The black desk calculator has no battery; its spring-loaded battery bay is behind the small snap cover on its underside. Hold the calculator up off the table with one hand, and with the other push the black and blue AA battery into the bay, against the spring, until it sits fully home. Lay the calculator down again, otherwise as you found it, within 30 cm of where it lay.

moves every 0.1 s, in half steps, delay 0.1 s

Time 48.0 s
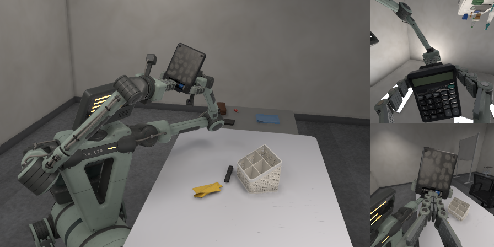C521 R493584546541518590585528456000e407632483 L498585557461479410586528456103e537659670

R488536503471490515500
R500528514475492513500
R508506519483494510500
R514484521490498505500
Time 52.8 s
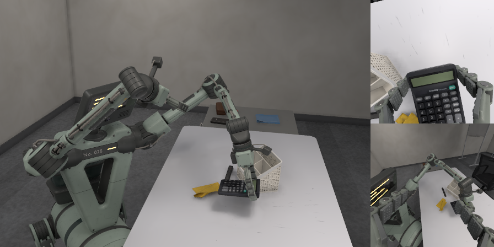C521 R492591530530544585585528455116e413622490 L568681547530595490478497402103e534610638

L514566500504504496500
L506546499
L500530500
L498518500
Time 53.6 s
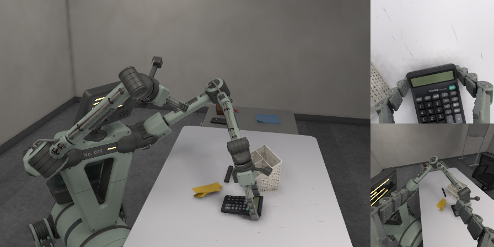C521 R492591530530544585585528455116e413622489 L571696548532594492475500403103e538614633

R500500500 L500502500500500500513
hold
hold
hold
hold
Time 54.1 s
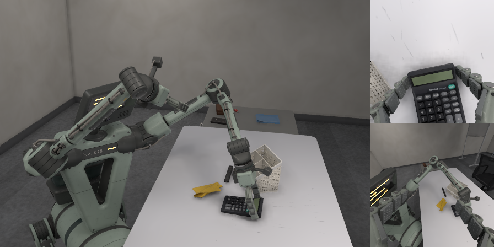C521 R492591530530544585585528455116e413622489 L571696548532594492475500403115e538614633

hold
L500498500
L498488500
L496474500
L492454501
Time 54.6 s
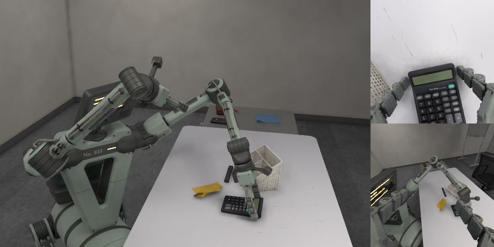C521 R492591530530544585585528455116e413622489 L570696548532594492475500403116e538614634

L490436503
L488428503
L488432503
L490448501
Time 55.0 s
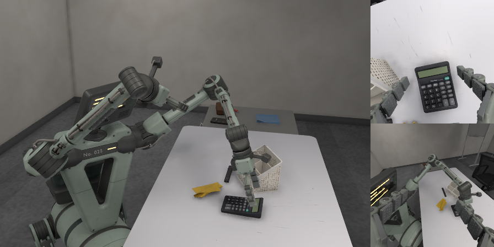C521 R492591530530544585585528455116e413622489 L568682548532594492475500403116e535610636

L494468501
L498486500
L500496500
hold
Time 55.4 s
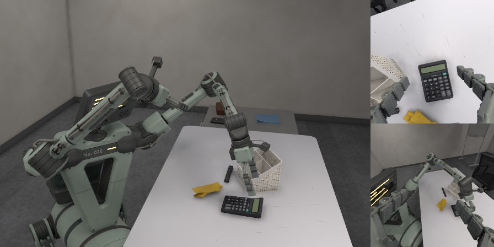C521 R492591530530544585585528455116e413622489 L567674549532594492475500403116e533608637

hold
hold
hold
hold
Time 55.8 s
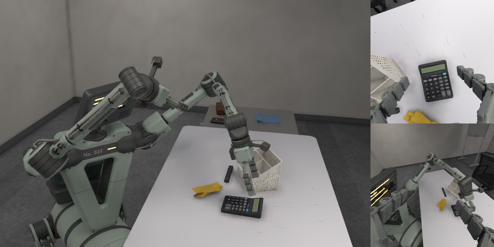C521 R492591530530544585585528455116e413622489 L567674549532594492475500403116e533608637

hold
hold
hold
hold
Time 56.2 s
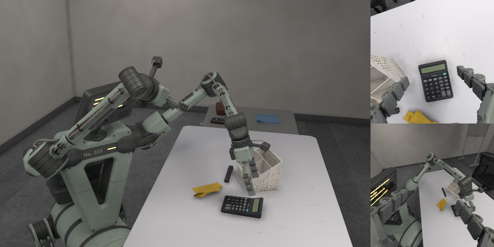C521 R492591530530544585585528455116e413622489 L567674549532594492475500403116e533608637

done
